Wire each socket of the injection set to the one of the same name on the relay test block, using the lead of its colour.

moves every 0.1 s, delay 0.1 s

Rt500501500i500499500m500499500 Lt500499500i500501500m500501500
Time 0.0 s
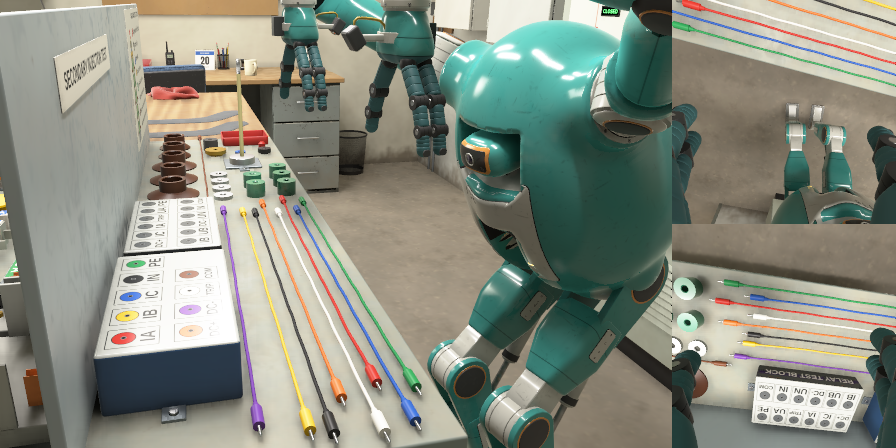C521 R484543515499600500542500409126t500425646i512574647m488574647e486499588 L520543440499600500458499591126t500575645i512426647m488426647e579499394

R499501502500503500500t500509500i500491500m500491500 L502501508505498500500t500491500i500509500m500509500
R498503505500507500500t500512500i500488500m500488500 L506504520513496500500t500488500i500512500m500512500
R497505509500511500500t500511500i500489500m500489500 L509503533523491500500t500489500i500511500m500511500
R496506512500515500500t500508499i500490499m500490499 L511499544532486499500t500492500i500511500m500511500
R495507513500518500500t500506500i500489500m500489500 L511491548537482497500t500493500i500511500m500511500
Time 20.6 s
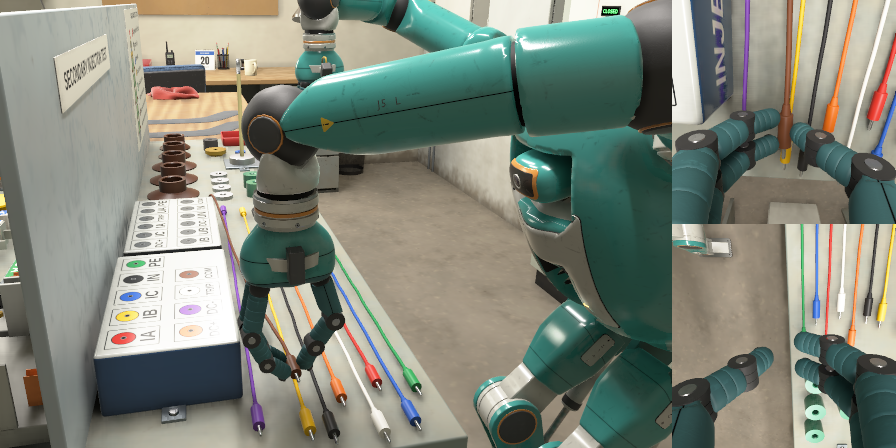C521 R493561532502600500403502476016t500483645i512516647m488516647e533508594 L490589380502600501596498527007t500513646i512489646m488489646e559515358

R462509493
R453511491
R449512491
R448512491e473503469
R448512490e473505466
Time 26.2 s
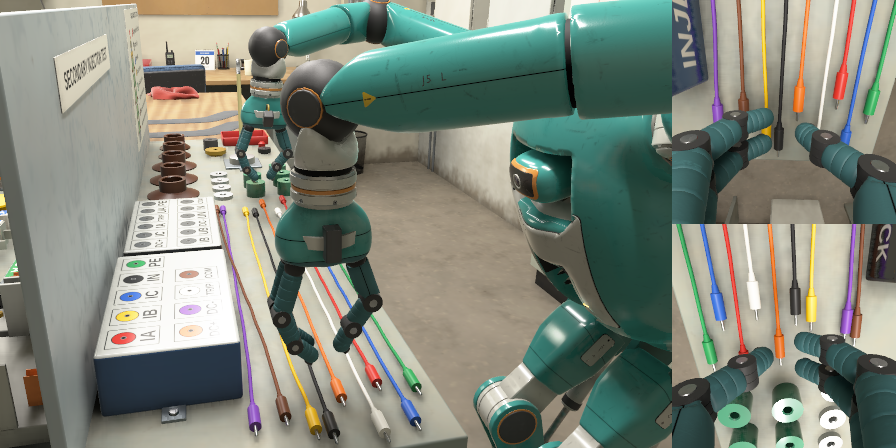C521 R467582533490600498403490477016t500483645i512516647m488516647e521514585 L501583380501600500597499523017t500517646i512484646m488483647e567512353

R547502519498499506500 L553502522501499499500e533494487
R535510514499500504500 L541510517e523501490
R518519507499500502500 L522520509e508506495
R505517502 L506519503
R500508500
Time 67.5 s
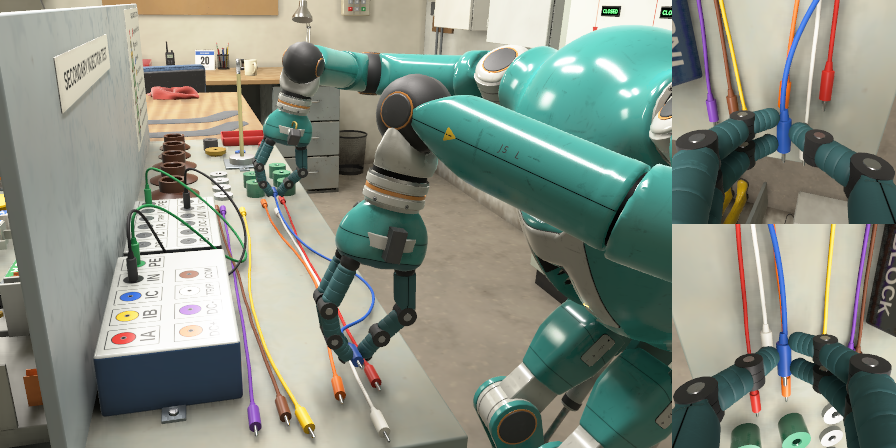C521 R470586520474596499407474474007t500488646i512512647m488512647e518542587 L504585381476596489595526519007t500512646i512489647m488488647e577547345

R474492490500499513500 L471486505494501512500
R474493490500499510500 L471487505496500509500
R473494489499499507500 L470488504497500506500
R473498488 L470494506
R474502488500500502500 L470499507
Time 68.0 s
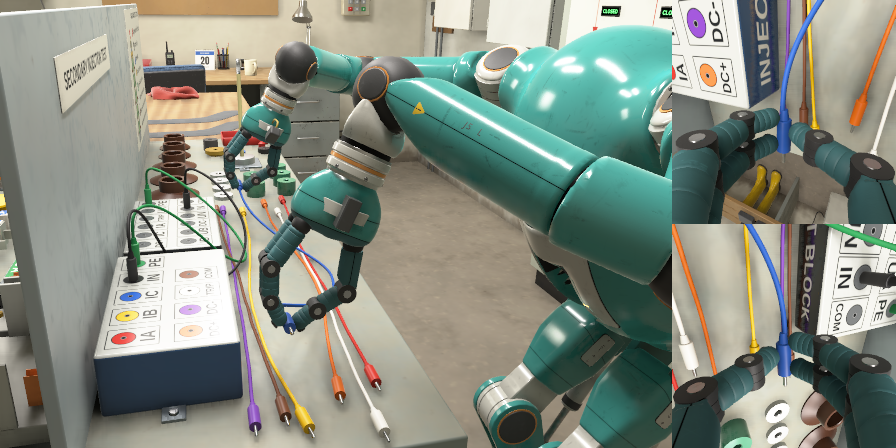C521 R455581515455589497415456473007t500488646i512512647m488512647e515544582 L488577383459589481588544515007t500512646i512489647m488488647e568548349

R481506491 L477505505500500501500
R487508495 L485508503
R492509498500500500500 L492510500
R495510499 L494510499
R497511497 L496512501
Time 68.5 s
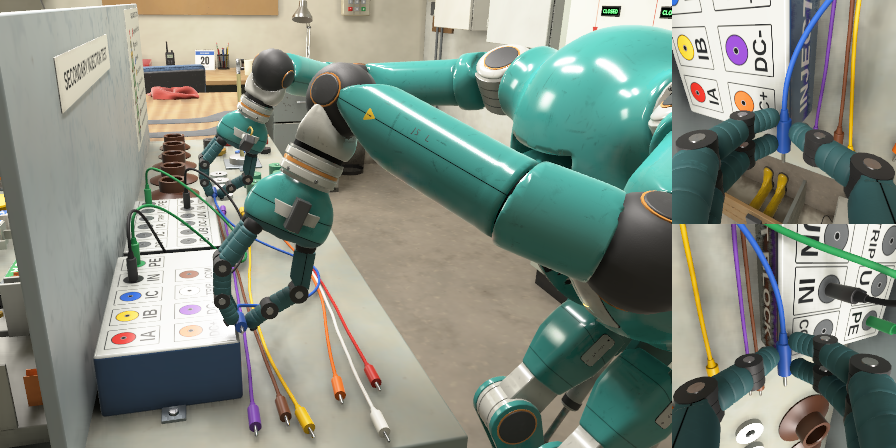C521 R446584511454589498415455473007t500488646i512511647m488512647e511547575 L477580385458589481588545515007t500512646i512489647m488488647e560550355

R499511495 L497512503
Rt500503499i500495498m500496498 L498511503
R500508498t500504499 Lt500496498
R500508498 Li500504499m500505498
R500508498
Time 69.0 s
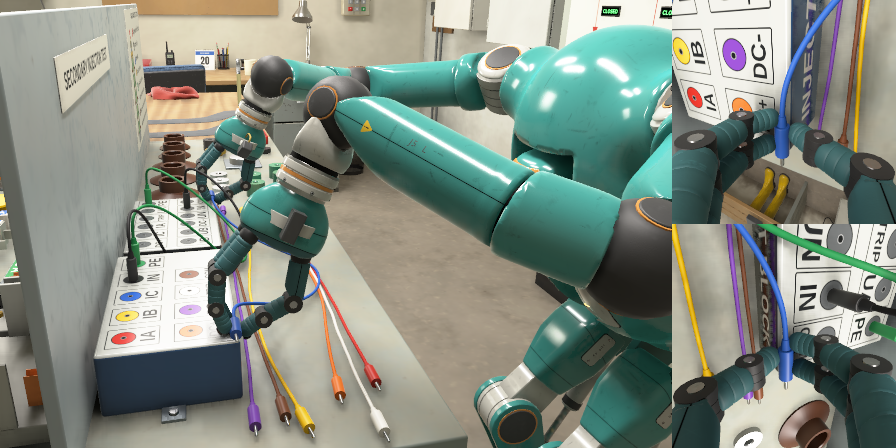C521 R445586510453588498416454473007t500488645i512512646m488513647e510548574 L476582386457588480587547515007t500512645i512488646m488487647e560551356

Rt500508497i500493498m500493498 Lt500493498i500506499m500507498
Rt500518491i500486494m500485494 Lt500483492i500514495m500515494
R500507498t500528483i500477489m500477489 Lt500473484i500522490m500523489
R500504499t500531479i500473486m500473486 L499504501t500469480i500526487m500527486e499496500
R501499500t500531480 L501499500
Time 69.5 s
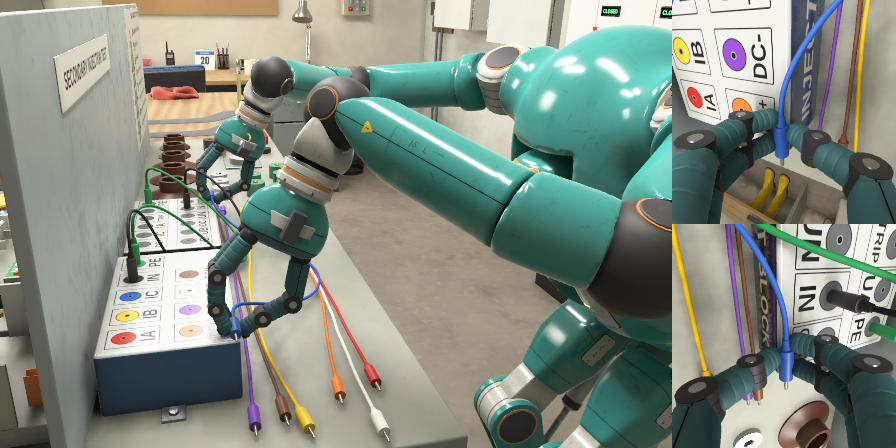C521 R445586510453588497416454473005t500490645i512511646m488512646e510548574 L476582386456588480587547515005t500510644i512488646m488487647e560552355

R503489501499501499500t500530481e501491504 L503491501501500499500t500471481i500526487
R507478501495503501500i500474487 L506481502503499502500
R510471498486507504500 L508474503510494509500
R511472492479510505500 L507474506517489515500
R511478483475512505500 L504478512521487517500
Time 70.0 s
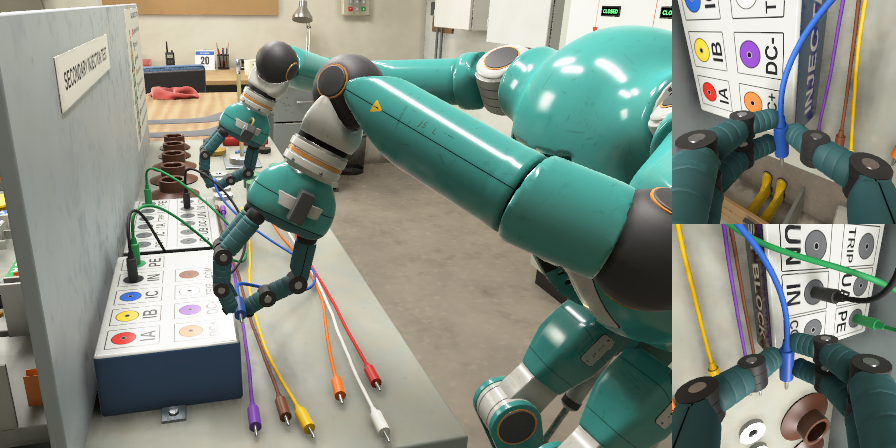C521 R447578509451587491415450482004t500491644i512511646m488512646e512545578 L478575387453587485584549521004t500509644i512489646m488488647e562549353

R510485475474513506500 L500481518521486518500
R509490470474513506500 L497485522521486519500
R508492469474512506500 L495488525521487519500
R508493468474513506500 L494490525521487519500
R508493468474513506500 L492491525521486519500
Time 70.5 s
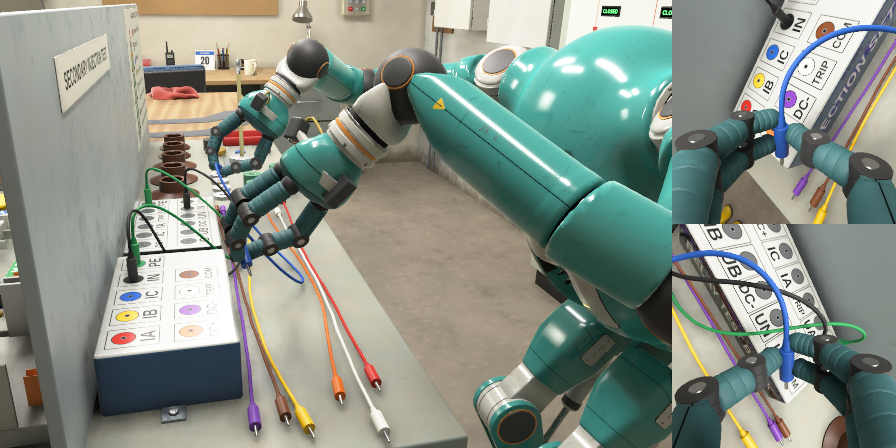C521 R452570496437570466423443527004t500491644i512511646m488512646e516551582 L477565397427569501555557561004t500509644i512489646m488488647e569556350

R508493468474513507500 L486492521522486519500
R505494468474513507500e499536478 L480494516522486519500
R497495469474513506500e499537472 L475497509521487519500
R488496471474513506500 L472500503521487519500
R478499477475513507500 L472502498521486519500e498540531
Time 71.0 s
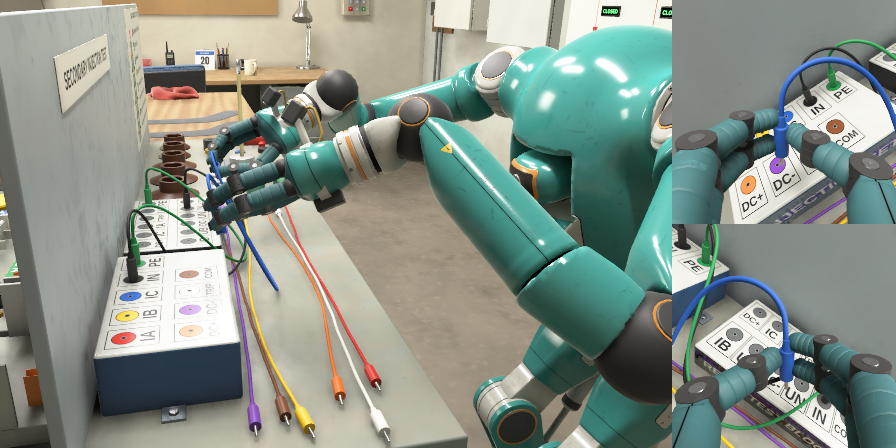C521 R454565478420541457441458569004t500491644i512511646m488512646e515569571 L468560406408539501517539591004t500509644i512489646m488488647e567575359

R471501484475513507500 L472501497520486519500e497537535
R468501487474513507500 L471501497517489516500
R466502488476512507500e512532461 L470503497512492512500
R463513486485508504500e505519467 L470515496507495507500
R462523486494503502500e500507475 L471526496
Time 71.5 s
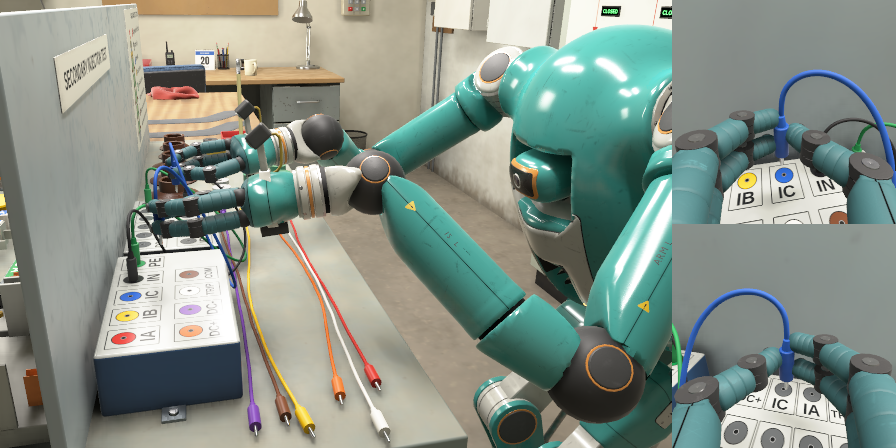C521 R439565469407512464463492593004t500491644i512511646m488512646e520589552 L452561405401512489489507599004t500509644i512489646m488488647e564592377

R475529491e503506486 L482529497
R491528497e507509495 L494525499
R500519501 L501516500
L501504501
hold
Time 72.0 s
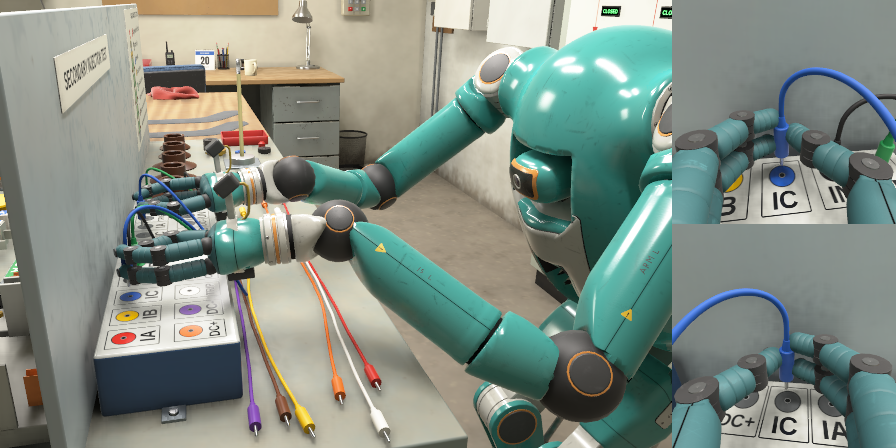C521 R428577465406508466466496594004t500491644i512511646m488512646e522594545 L444573403401510487487505599004t500509644i512489646m488488647e564596382

hold
hold
hold
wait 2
R499503499501500498500 L500503500499500498500
R499506499502500497500 L499506500499500497500
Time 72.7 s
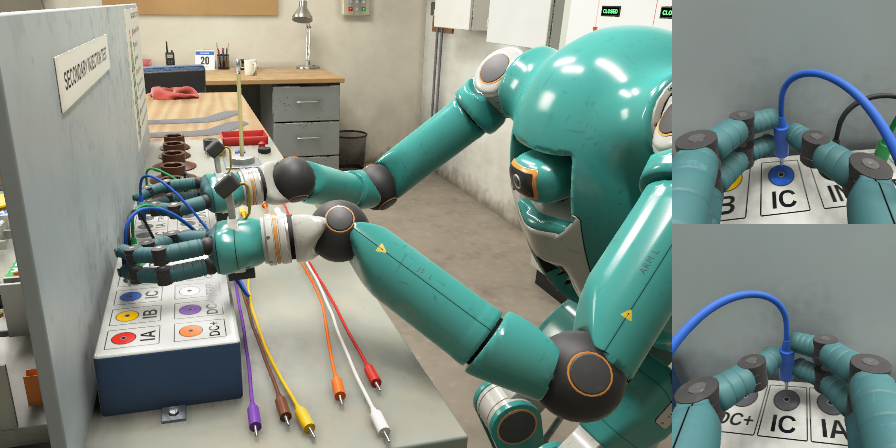C521 R428577465406508466466496594004t500491644i512511646m488512646e522594545 L444573404401510487487505599004t500509644i512489646m488488647e564596382

R499506500 L499507499499500498500
R500506500 L500506500
R500508500 L500508500
R500511500 L500511500
R500508500 L500508500
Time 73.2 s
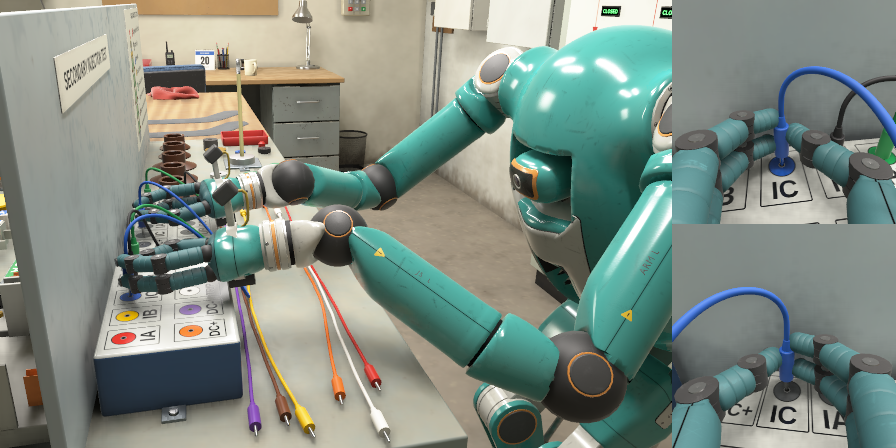C521 R428581465407511466466495594004t500491644i512511646m488512646e522594545 L444576404402512487488506599004t500509644i512489646m488488647e565597382

R500505500 L500506500
hold
hold
R500507500 L500508500
R499512500 L500513500e503502500
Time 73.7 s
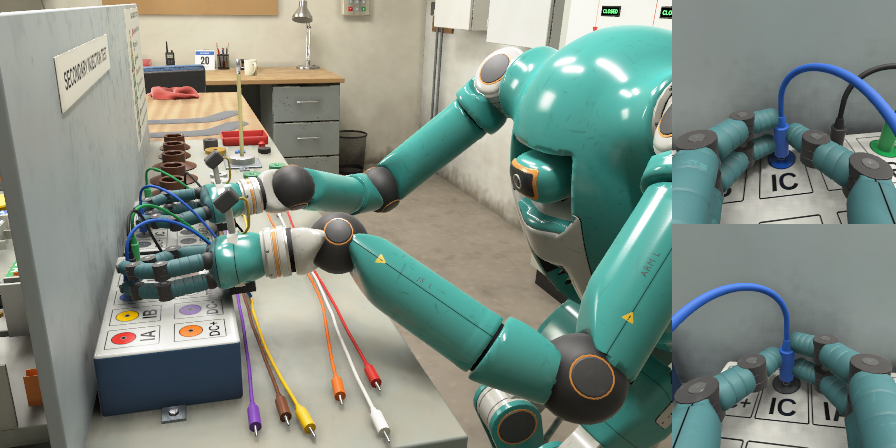C521 R428582465406511466466495594004t500491644i512511646m488512646e523595544 L444578404402512487488506599004t500509644i512489646m488488647e565598383

R499516500 L500516499
R499518500e503503501 L499519499
R499518500 L499520499
R499517500 L499517500
hold
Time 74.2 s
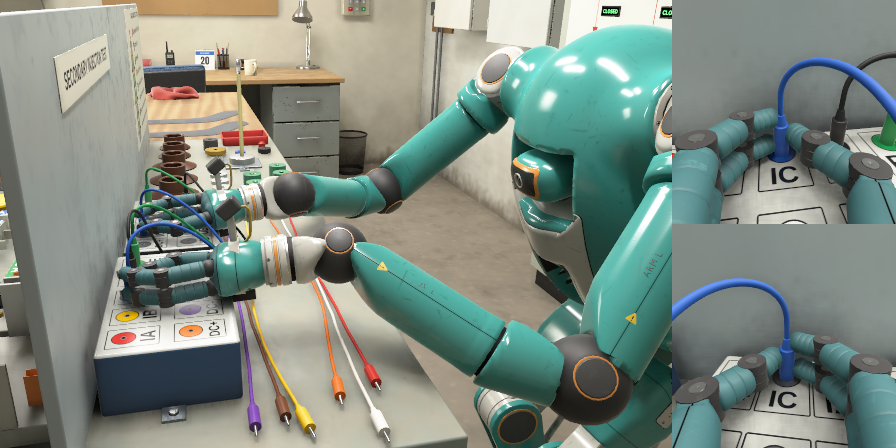C521 R428584465406509466466495594004t500491644i512511646m488513646e524596544 L444580404401510487488507599004t500509644i512489646m488487647e566598384

R499516500
R499509500 L500510500
R499503500 L500503500
R499501500 L499502500
hold
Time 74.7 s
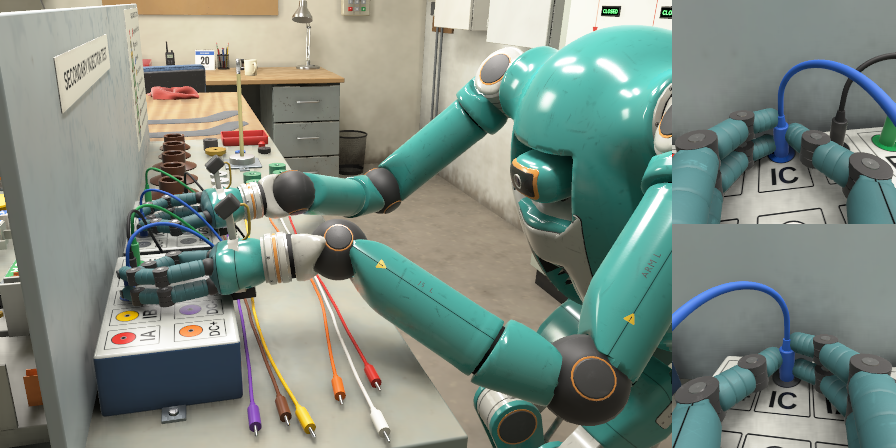C521 R428584465406511466466495594004t500491644i512511646m488513646e524596544 L444579404402511487488507599004t500509644i512489646m488488647e566598383

hold
L500500500500500500500
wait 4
Rt500524486i500479490m500478490 Lt500477486i500521490m500522489
Rt500509495i500492496m500490496 Lt500491495i500508496m500510495
Rt500495501i500503500m500501500 Lt500505501i500497500m500499499
Rt500492501i500505500m500504500 L499501500t500508502i500495501m500496500
Rt500492502i500506501 Lt500508502i500495501
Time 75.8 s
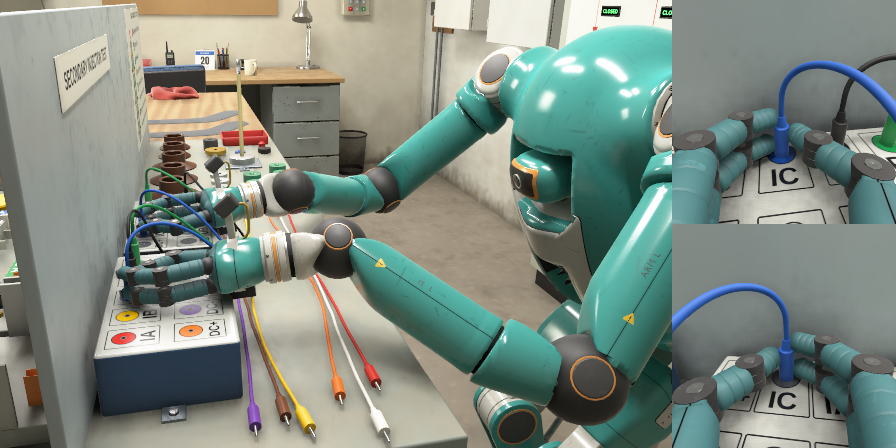C521 R428584465406511466466495594008t500488644i512513646m488514647e524596544 L444579404402512487488507599008t500512644i512487646m488486646e566598383

Rt500494501m500503500 Lt500506501m500497500
Rt500498500i500502500m500501500 L500500500t500502500m500499500
Ri500500499 L501500500
R510496504t500501500i500499500 L510497501t500499500
R523490509 L522494503500500499500
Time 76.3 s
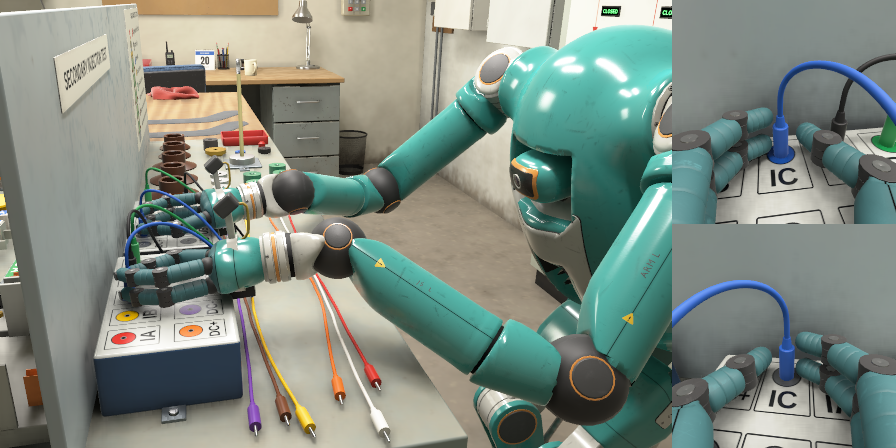C521 R428584465406512466466495594018t500482645i512517646m488517647e524596544 L444579404402512487488506599018t500518646i512483647m488483646e566598383

R538481514e509505521 L537486505e518506489
R548474517501499499500e508502526 L547477507e520504485
R545474518508494495500e497486534 L544476505497503495500e513492476
R535477517516487491500e484465542 L536479503492508488500
R523484521521482488500 L529484498489512483500
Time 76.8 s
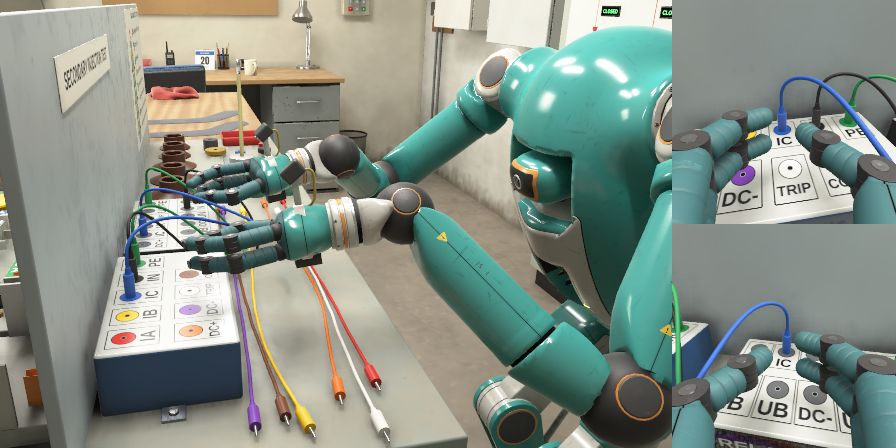C521 R449573473410519462460490591017t500482646i512516647m488517647e526595557 L464570406402517490492510599017t500518646i512483647m488483646e574599376

R515490529522481487500 L527487492487514480500
R508493536523481487500 L525491482485515479500
R502496538522481487500 L521496474485515479500
R498499538521481487500 L517499470486514479500
R498499537521481487500 L515501470486514478500
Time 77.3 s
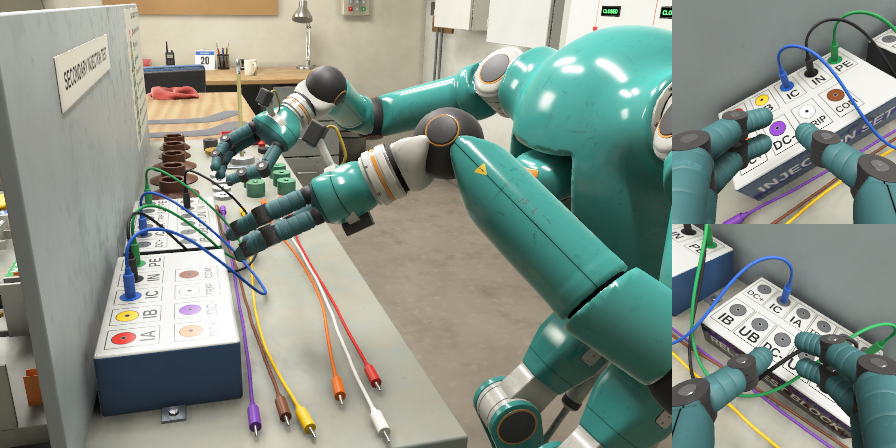C521 R456570490434556450428470562017t500482646i512516647m488517647e521565582 L478566398414551505525533591017t500518646i512483647m488483646e577575354

R498499537522481486500 L514504471486515478500
R498499536522482487500 L514509472487515479500
R499502536522481487500 L513514473487515479500
R499506535521481487500 L512517475486515479500
R499511533522481487500 L512518476485515479500
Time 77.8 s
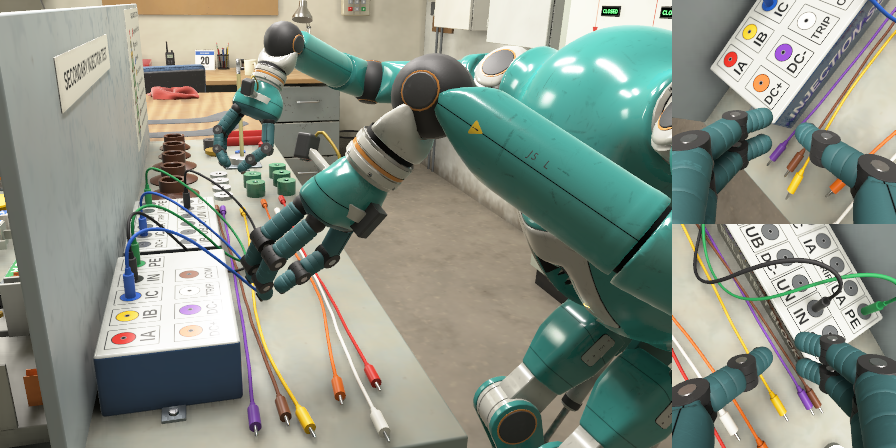C521 R456571510468587462406474521017t500483646i512516647m488517647e519546587 L486571383443581508562537569017t500518646i512483647m488483646e580556345

R499516530522481487500 L512518476486515479500
R498522526522481487500 L511521477486515479500
R498528521522482488500 L509524481486514479500
R499529512517486491500 L505525488489510484500
R500527504510491495500 L502524495493506491500
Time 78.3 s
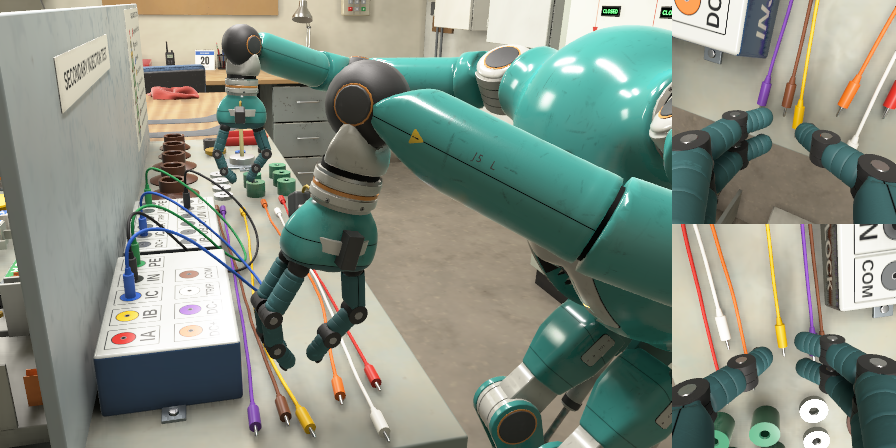C521 R456582525498600494402497482017t500483646i512516647m488517647e512544577 L493583371478597496589522541017t500518646i512483647m488483646e573550347

R500518500505496498500 L501516499
hold
L500500500500500500500
R500500500500500500500 L500500501
hold
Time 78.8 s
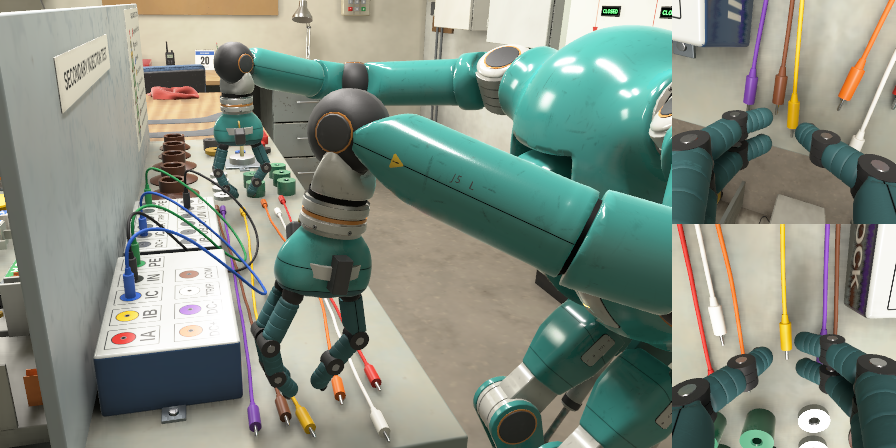C521 R456588525502600501403502476017t500483646i512516647m488517647e509546573 L493588371483598493591519536017t500518646i512483647m488483646e570552349

hold
hold
Rt500501500i500498500m500499500 L501507500t500499500i500501500
Rt500505499i500496499m500496499 L502514501500499501500t500493497i500505498m500504498
Rt500502499i500498499m500498499 L502517501t500497500i500504500m500503500
R500501500t500501500m500499500 L501515500t500494498i500505499m500504499
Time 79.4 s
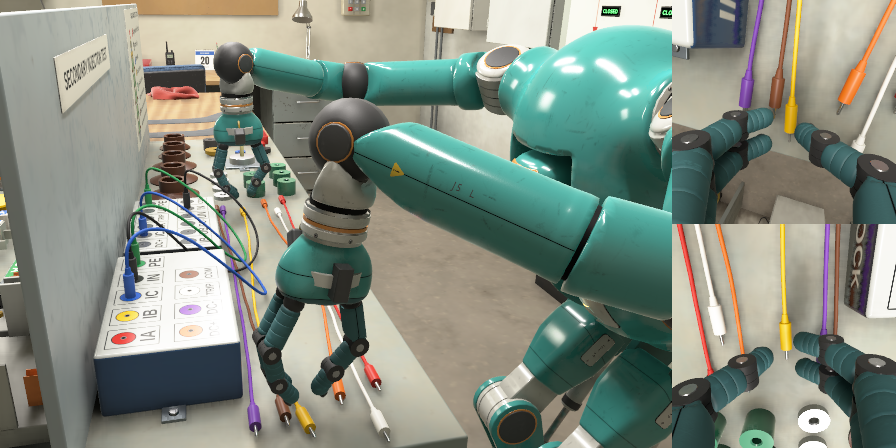C521 R456588525502600501403502476014t500484645i512515647m488516646e509546573 L494591371483598492591519537015t500516645i512484647m488484646e571553348

R500508498t500499501 L500512500t500489495i500509496m500509497
R500515496i500501501 L501510501t500499500i500501500m500501500
R500517497 L505506503t500504502i500497501m500499501
R500514499 L509502504501500498500
R500510500 L505502501505500489500t500504502m500498502
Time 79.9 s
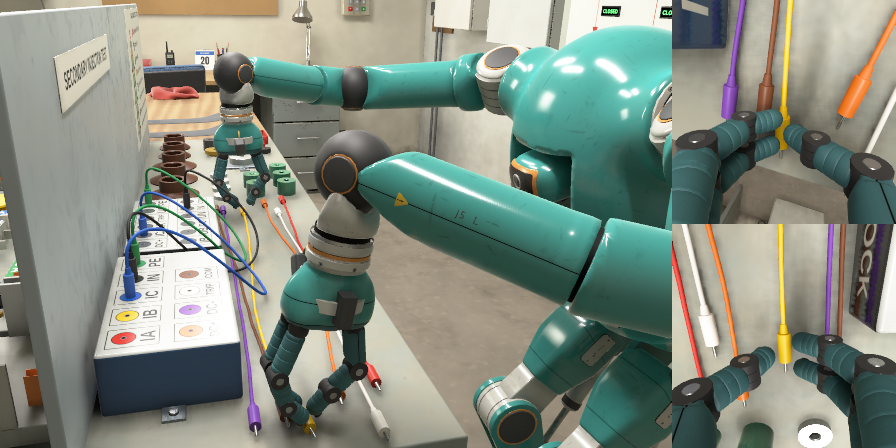C521 R456594524502600501403502476013t500484646i512515647m488515646e509548573 L495597372482598492591520537004t500510644i512489645m488489645e573556348

R500508500 L498504498508500481500i500499501
R500507500 L496505498506500485500e477496512
R500505500 L499506500e491495504
R501503500 Le499496500
hold
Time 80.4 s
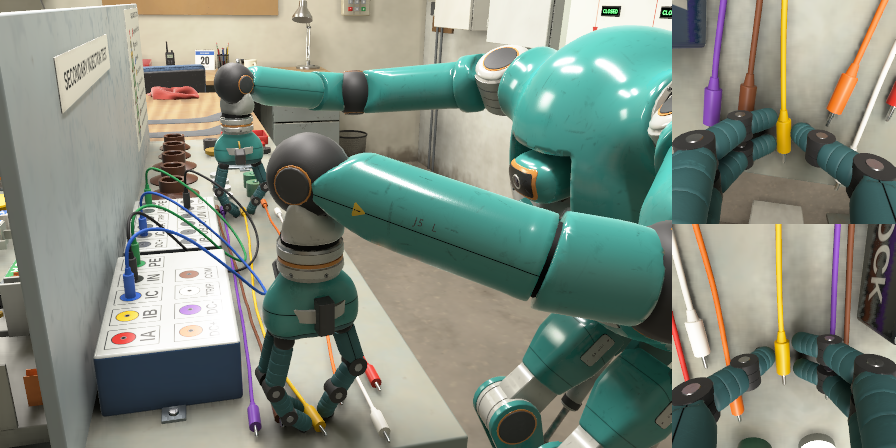C521 R456597524502600500403502476013t500484646i512514647m488514646e510550573 L495598372501600500592499538010t500514646i512487647m488487647e566554352

R500503500500500500500
Rt500499499i500501500
Rt500505499i500496500m500496500 Lt500495500i500504500m500505500
Rt500505500i500495500 Li500505500m500506500
Rm500496500 Lt500499500i500505500
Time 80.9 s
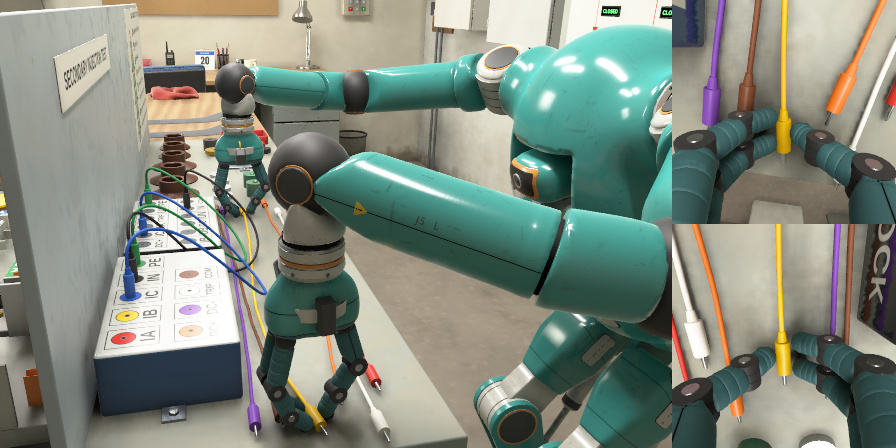C521 R456597524501600500403501476010t500486645i512513646m488513646e510550573 L495598372501600500592499538008t500513646i512488647m488488647e566554352

Rt500500499i500499500m500500501 Lt500497498i500502498m500502498
Rt500503498i500498499m500498499 Lt500495497i500503498m500503498
Rt500504498i500497499m500497499
R500502500i500497499 Lt500494498m500504499
R501500500 L500499500
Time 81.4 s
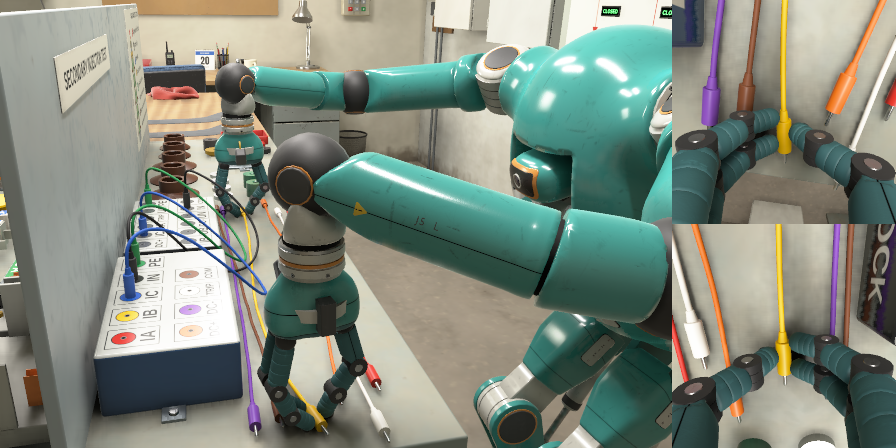C521 R456597524501600500403501476007t500487645i512512646m488512646e510550573 L495598372501600500592499538007t500512645i512489646m488489647e566554352

R501497500 L500497500
R500494499 L499494500t500496499
R500492499 L499492500m500503499e498492499
R500495500 L500494500e500492498
R500498500 L500498500
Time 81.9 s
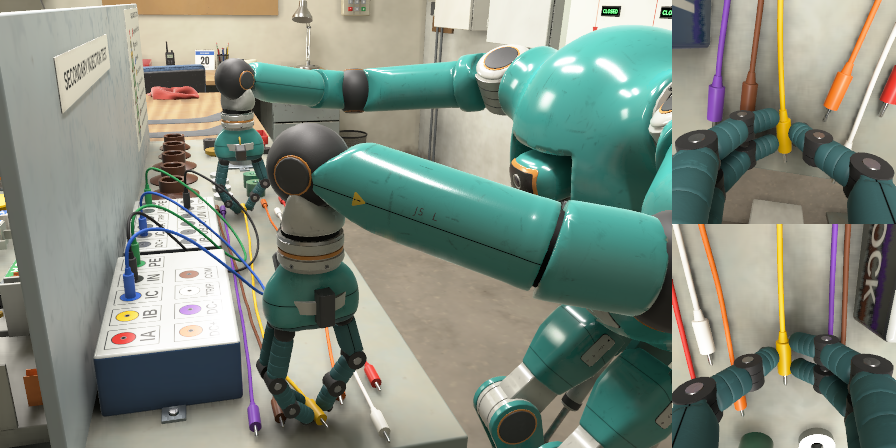C521 R456595524501600500403502476007t500488645i512512647m488512647e510549573 L495596372501600500592499538007t500512646i512488647m488489647e566552352

hold
hold
hold
R501496500500500503500 L498497503499501502500
R501492498500500506500 L496493507497503505500
R501488496499499510500 L493487510495504509500
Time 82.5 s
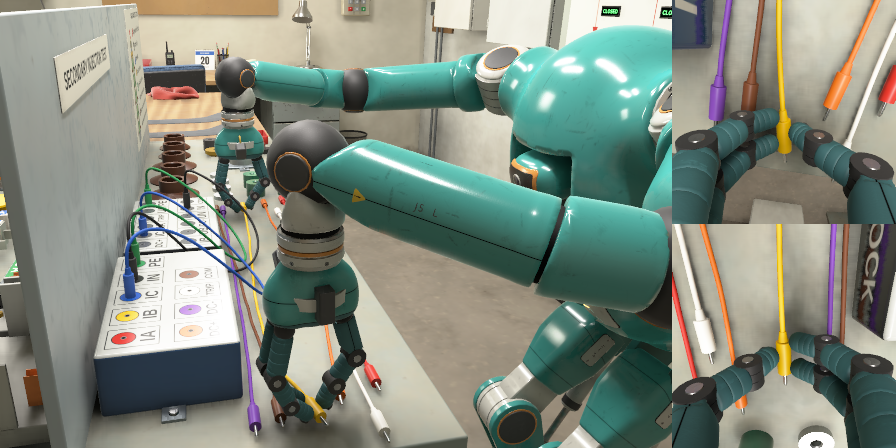C521 R456594524500600500403500476007t500488645i512512647m488512647e510549573 L495595372500600500593500537007t500512646i512488647m488489647e566551351

R501485494499499513500 L492484512494505511500
R500484492499499514500 L491482513493505512500
R499485489499499514500 L492482512493506513500
R499486489500498514500e503493506 L492482511493506513500
R498487488500498514500 L493482511493506512500
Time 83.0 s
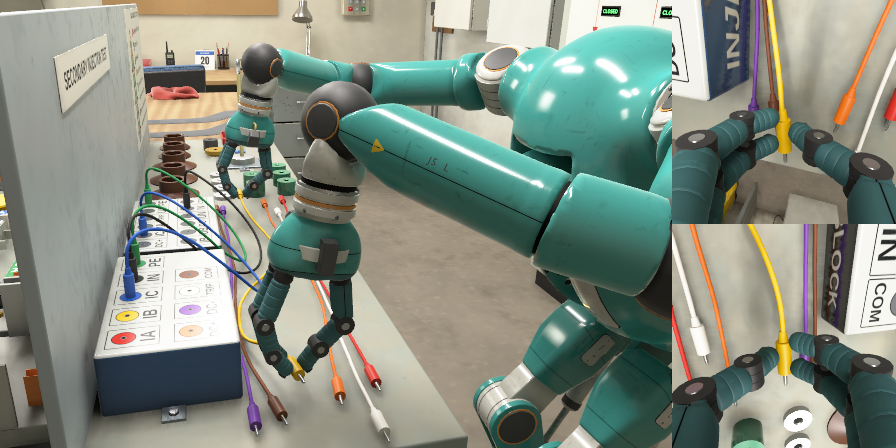C521 R455587520477597499406477475007t500488645i512512647m488512647e513546579 L490586378479597489593523527007t500512646i512488647m488489647e566549350

R495489488499499515500 L492481512493506512500
R492492487499499514500 L489483511494505512500
R487497487500499508500 L482489510496503508500
R483502487500499503500 L476495509
R484506491500500501500 L478502506
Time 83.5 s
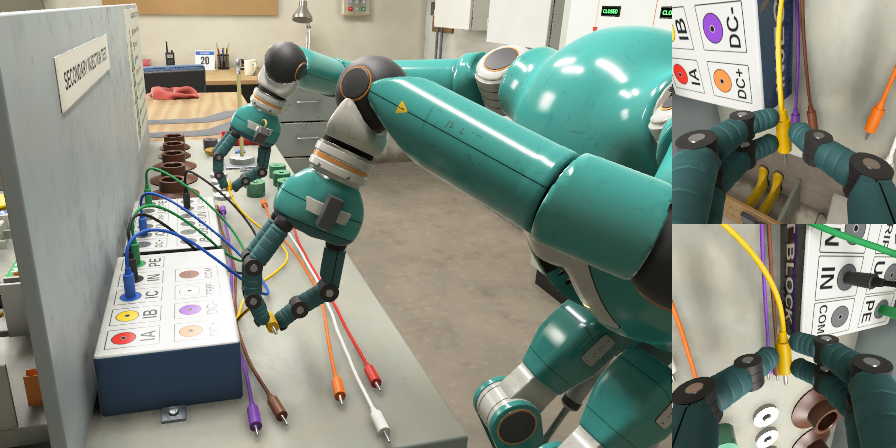C521 R451581513455589498414456473007t500488645i512512647m488512647e513546578 L484577384458589481588544515007t500512646i512488647m488489647e565547351

R490509496 L485508503
R494509499 L491510500
R495510499 L495510499
R497511495 L496512500
R499512492 L496512502
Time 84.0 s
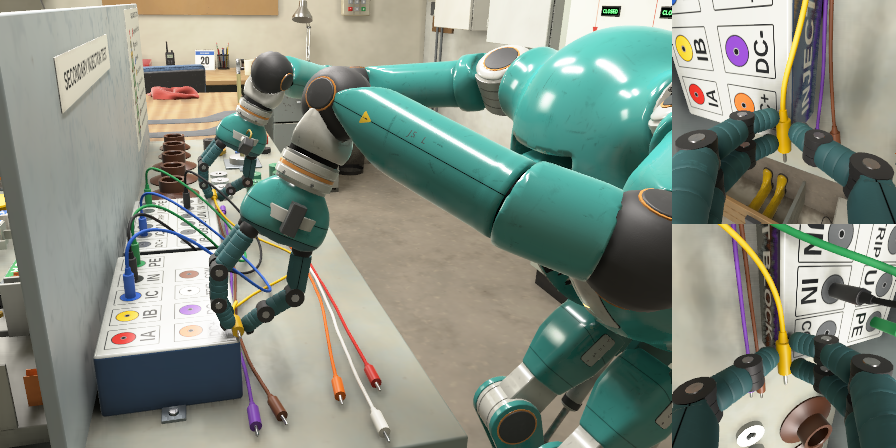C521 R446585511454589498415455473007t500488645i512512647m488512647e510548574 L476581385458589481588545515007t500512646i512488647m488489647e560550355

R500511493 L497511503
Rm500495498 Lt500496498i500504499m500505498
L499508501500501499500t500495498
hold
Rt500505498i500493498m500493497 Lt500492497i500507498m500508497
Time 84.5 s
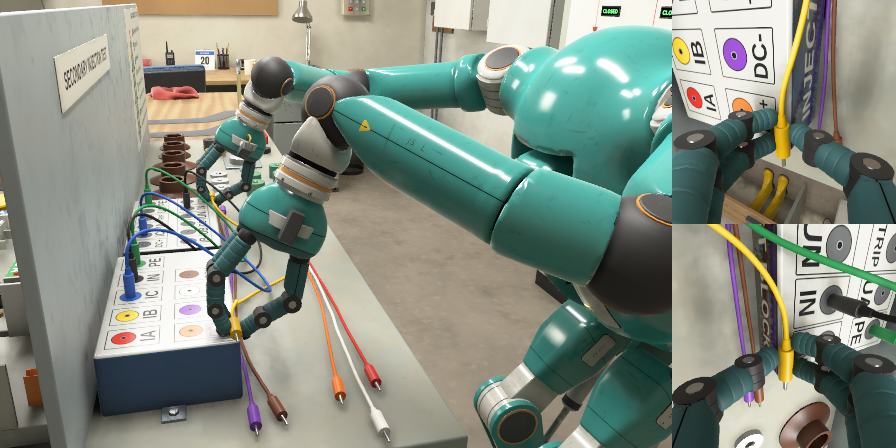C521 R445586509453588498415454473007t500488645i512513646m488513647e510550573 L475582386457588481587546515007t500512645i512488646m488488647e560551355

Rt500515493i500485495m500485494 Lt500482492i500514495m500515494
R500508499t500526486i500477490m500477489 L499507501t500472483i500523489m500524488
R500504499t500529482i500473487m500474486 L499504501t500468480i500527487m500527486
R501499500t500529481i500474487m500475487 L500499500t500469480
R504490501499500499500 L502492500500500499500
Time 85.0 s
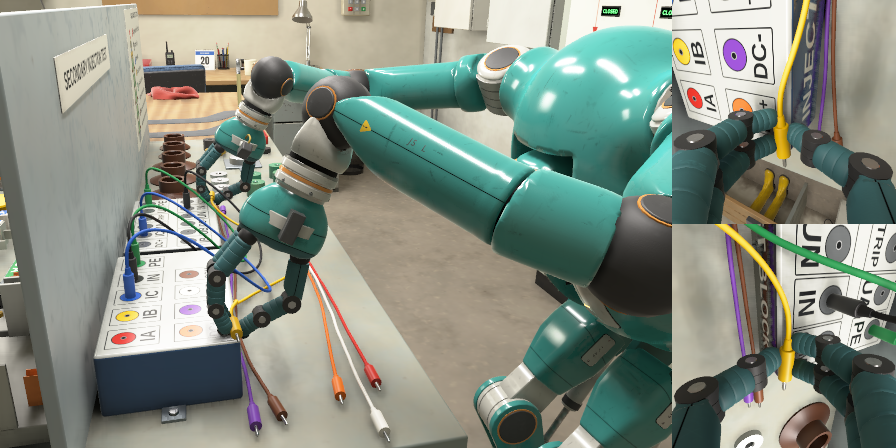C521 R445586509453588497415454473004t500490644i512512646m488512646e510550573 L475582386457588481588546515004t500510645i512488646m488489647e560551355

R506479501496502501500 L505484501501499501500
R509473499488506503500 L507478502508495508500e513492490
R510474495481509504500 L507478502515490514500
R510479487478511505500 L506479504519488517500
R509486480478511505500e507505509 L504481507520488518500
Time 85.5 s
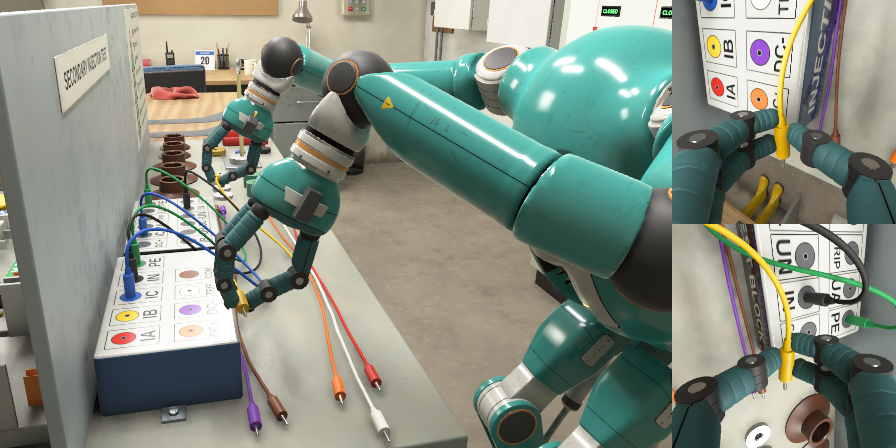C521 R449576508449585487416448488004t500491644i512511646m488512646e513547578 L478573386449585488581552527004t500510645i512489646m488489647e565548351

R508490476478511505500 L501482510520487518500
R507492474478511506500 L499484513520487518500
R507494473478511506500 L495486514520488519500
R508495472478511505500 L490489513521488519500
R508495472478511505500 L485492509520488518500
